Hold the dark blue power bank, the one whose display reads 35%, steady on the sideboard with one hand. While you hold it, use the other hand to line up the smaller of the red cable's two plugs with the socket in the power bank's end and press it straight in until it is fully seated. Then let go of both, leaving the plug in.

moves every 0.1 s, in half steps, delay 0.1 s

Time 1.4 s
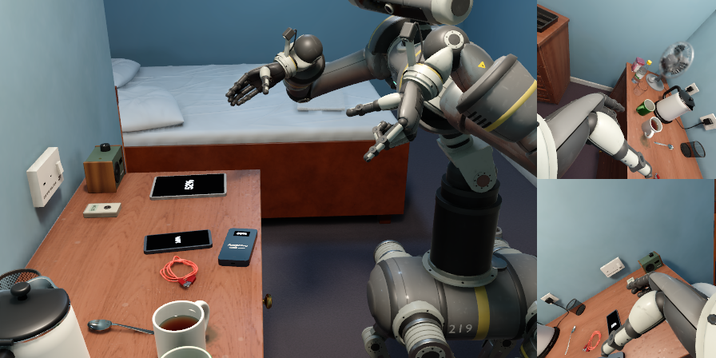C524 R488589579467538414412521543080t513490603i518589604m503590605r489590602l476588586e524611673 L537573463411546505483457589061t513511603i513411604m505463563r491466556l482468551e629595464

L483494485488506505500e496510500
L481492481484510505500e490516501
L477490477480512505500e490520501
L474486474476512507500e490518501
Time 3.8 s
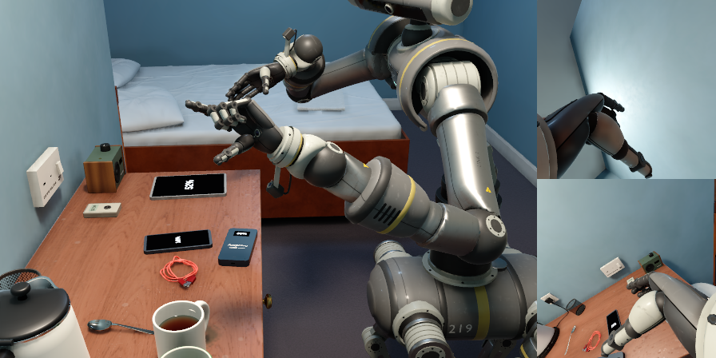C524 R488589579467538414412521543080t513490603i518589604m503590605r489590602l476588586e524611672 L476566452428479434546557432061t513511603i513411604m505463563r491466556l482468551e590623467

L418540623365498490500e440502510
L424550633364502497500e442496510
L432566636362506501500e442492510
L440578634362512505500e442490510
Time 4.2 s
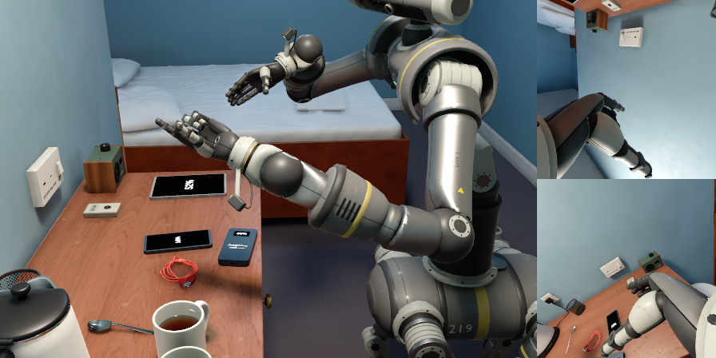C524 R488589579467538414412521543080t513490603i518589604m503590605r489590602l476588586e525611672 L460573476427439470549482415061t513511603i513411604m505463563r491466556l482468551e577623470

L450592625364520506500e444486507
L459604615366526508500e444482507
L472610598368532510500e448478509
L481612579374538510500e448476509
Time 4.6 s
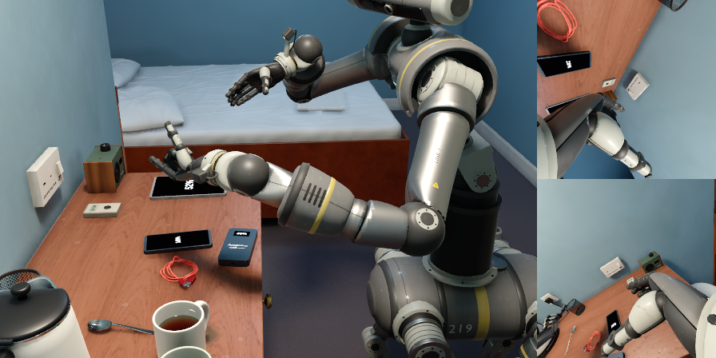C524 R488589579467538414412521543080t513490603i518589604m503590605r489590602l476588586e524611672 L450592506432442546544418463061t513511603i513411604m505463563r491466556l482468550e565621472

L490610557380542507500e450474509
L496610536384544505500e454474509
L503598514390546501500e456472509
L507588492398546496500e458472509
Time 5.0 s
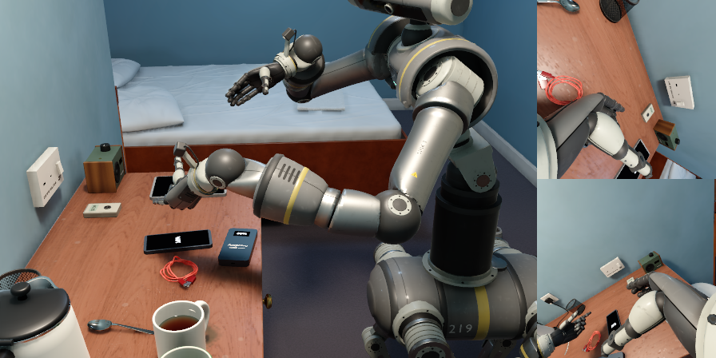C524 R488589579467538414412521543080t513490603i518589604m503590605r489590602l476588586e525611673 L448621521460513591551420533061t513511603i513411604m505463563r491466556l482468550e555616474

L508576473405544494500e463472510
L510562461411544490500e467472510
L513546451419540487500e468472508
L512534443425536485500e472474508
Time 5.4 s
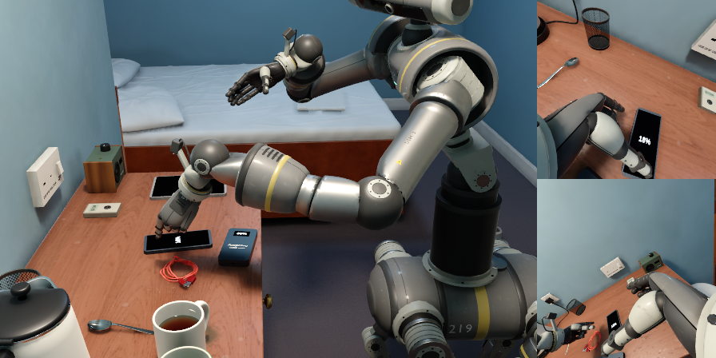C524 R488588579467538414412521543080t513490603i518589604m503590605r489590602l476588586e525611673 L451638514490572569563451560061t513511603i513411604m505463563r491466556l482468550e547610476

L512520441433532482500e474476508
L512508443441526480500
L513500447447522481500
L511494449453518483500
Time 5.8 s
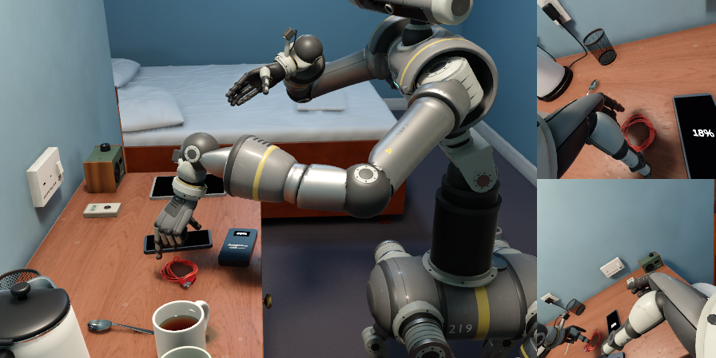C524 R488589579467538414412521543080t513490603i518589604m503590605r489590602l476588586e525611673 L454642500513595528572472563061t513511603i513411604m505463563r491466556l482468551e542605477

L509490455461514482500
L508490461467512484500
L508490469475508488500
L507490478481506491500e496498502
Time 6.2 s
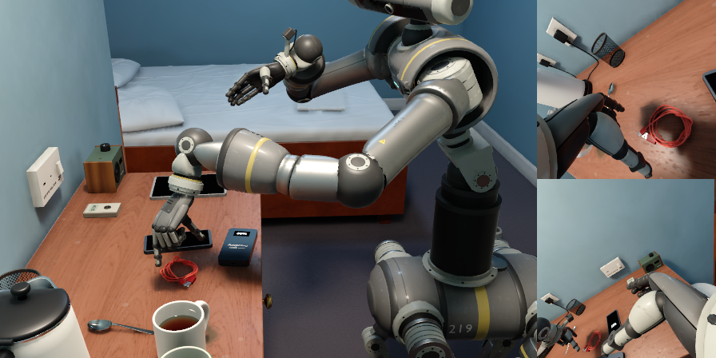C524 R488589579467538414412521543080t513490603i518589604m503590605r489590602l476588586e525611673 L457640490526597499576481562061t513511603i513411604m505463563r491466556l482468551e539600478

L503492486488504495500
L502498494
hold
L500500500500500500500
hold
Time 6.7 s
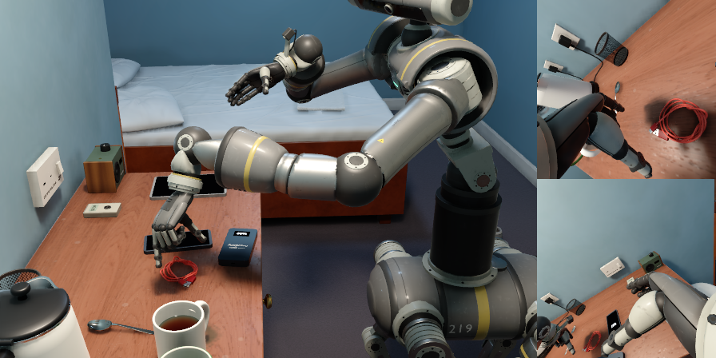C524 R488589579467538414412521543080t513490603i518589604m503590605r489590602l476588586e524611672 L458639487529595491577483562061t513511603i513411604m505463563r491466556l482468551e538600478

hold
hold
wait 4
R497522482512494499500 L500506500t500497501i500502501
R494542464524490499500 L500512500t500494501i500506501
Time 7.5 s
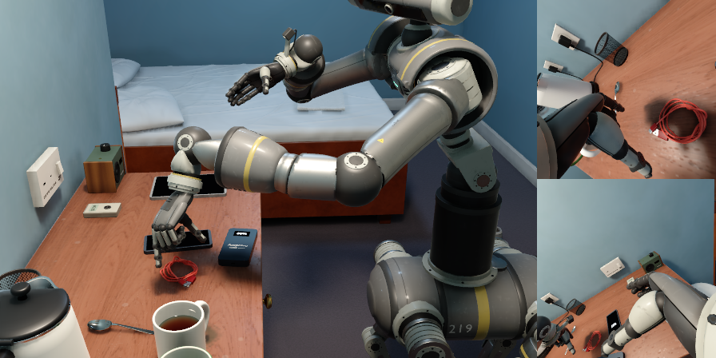C524 R488589579467538414412521543080t513490603i518589604m503590605r489590602l476588586e524611672 L458639487529595491577482562061t513511603i513411604m505463563r491466556l482468551e538600479

R493554452530488498500 L500518500500500498500t500492500i500509499
R493558450532486498500e478490461 L500518500t500490495i500510494
R493558448534484498500e477486459 L500520500498500498500t500489490i500509490
R491558448534486498500e477488455 L500522500t500490487i500508487
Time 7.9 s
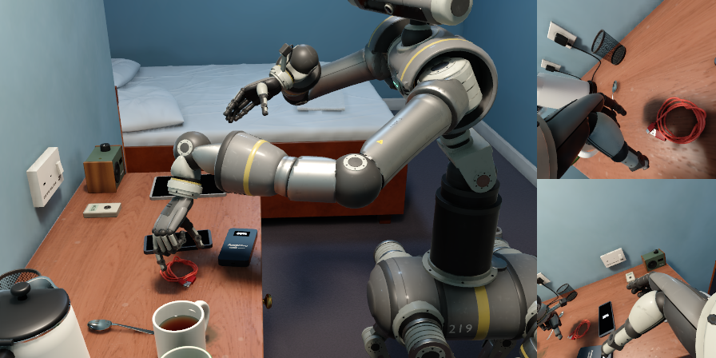C524 R487600570475555420409514539080t513490603i518589604m503590605r489590602l476588586e521610666 L458642487530595491576482562046t513501603i513422604m505463563r491466556l482468550e538601479

R493560448534486498500 L500522500t500490490i500509491
R493560450534486496500 L500520500500502500500t500490495i500510496
R493558450532486496500 L500518500t501489498i501510499
R493558448532486498500 L500516500500500498500t501489499i501510500
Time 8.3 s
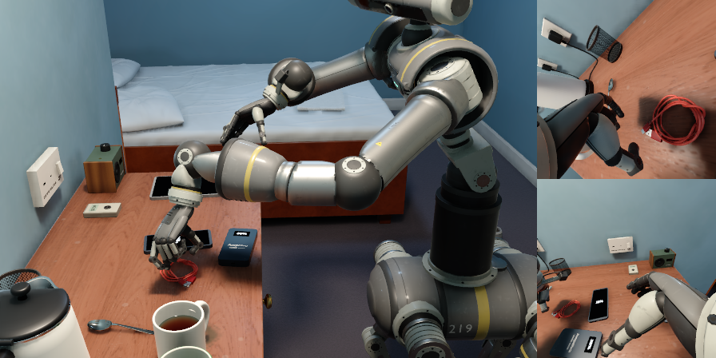C524 R485613560484574435405507532080t513490603i518589604m503590605r489590602l476588586e516608655 L458647487530595490577482562027t513488591i513434592m505463563r491466556l482468551e538602480

R495560448532486498500e484488441 L500516500t500498499i500503499r500500499l500499499
R495560448534486498500e486486439 L498516500t501490497i502510495m500500498r500500498l501499498
R497562448534484498500e490490435 L500514500t500505500i500502500m501500500r500500499l501500500
R499562450532486498500e494494434 L500512500t500502501l500500501
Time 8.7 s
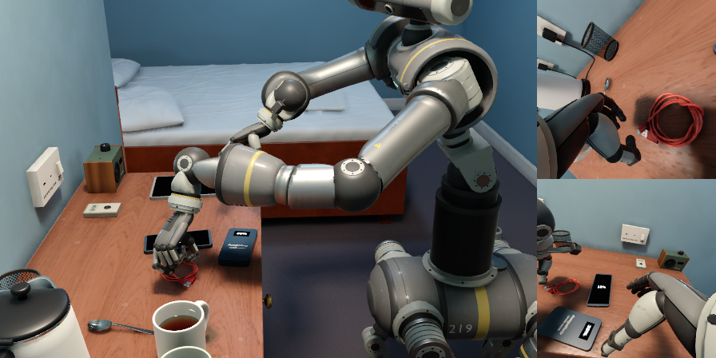C524 R484626549491588453403502523080t513490603i518589604m503590605r489590602l476588586e513606642 L457650487531595490576481562014t514479590i514443590m505463562r491466555l482467550e538603480

R499560454526488498500e500498438 L500512500t500501502m500500501r500500501l500500501
R499556456520490499500 L500510500
R500546464512494499500 L500508498t500496499i500502499
R500536474 L500510498t501488495i502512495m500500498r500500498l500500498
